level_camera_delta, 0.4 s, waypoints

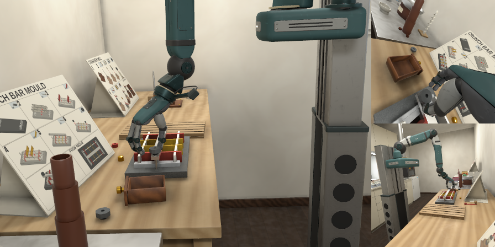R -112 328 984, 0 100 0, -89 0 -45, 41, tips 11 18 124, 23 73 125, 6 74 125. Base. Camera 412, -1 26 97, 100 5 0

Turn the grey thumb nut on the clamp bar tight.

R507500474500494501499t506502500i500501500m500500501 B500500500
